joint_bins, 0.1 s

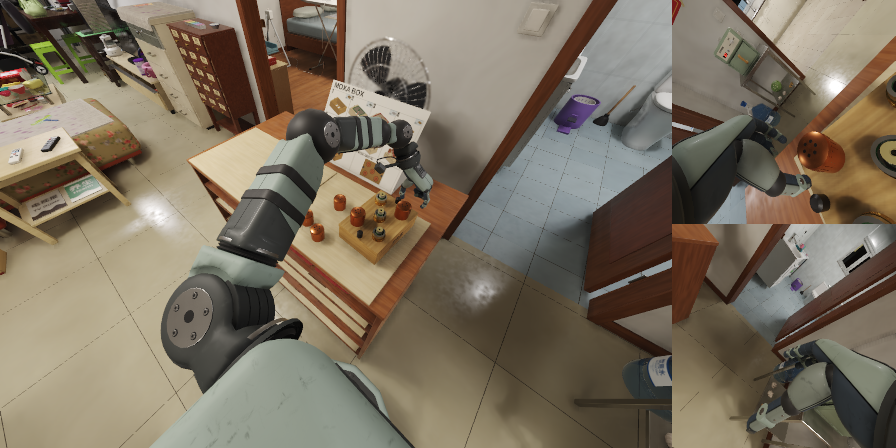R joints 157 1 -82 118 -66 -21 -30, 345 -460 288, 1 -1 -100, 100 -4 1, 81, tips 13 -10 103, 18 89 104, 3 90 105, -11 90 102. L joints 113 22 19 55 -22 -60 -77, 611 202 127, 1 1 -100, -11 99 1, 35, tips 12 -7 104, 12 -72 105, 6 -37 63, -8 -34 56. Torso joints 710. Base. Head 43 52. Camera 110 51 617, 45 42 -79, 68 -73 0

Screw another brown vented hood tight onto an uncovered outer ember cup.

128 128 128 128 128 128 128 255 128 128 128 128 128 128 128 128 128 128 128 128 139 130 124 149 139 156 142 112 128 128 128 128 128 128 128 128 128 128 128 128 128 128 128 128 128 128
